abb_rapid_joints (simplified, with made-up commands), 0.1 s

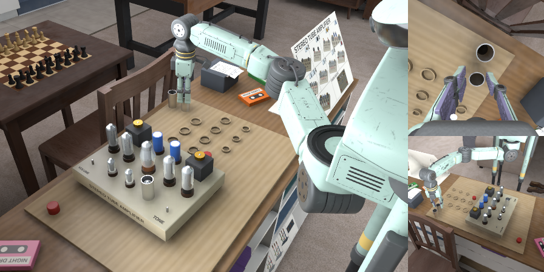R joints 57 96 -86 55 93 -96 -27, 807 -324 77, 0 0 -100, 44 -90 0, 40. Torso joints 604. Base. Camera 170 595 785, 40 -67 -62, -84 -54 4
MoveAbsJ [57.1,95.8,-86.2,55.5,92.7,-96.3,-27.3], v10, fine, tool0;
g_MoveTo 40.2;
Set_torso [603.6];
Set_base [0.0,0.0,0.0];

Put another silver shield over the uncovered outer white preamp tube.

MoveAbsJ [57.5,94.8,-88.0,56.5,92.9,-94.2,-26.9], v150, fine, tool0;
g_MoveTo 20.3;
Set_base [-0.1,-0.1,0.0];
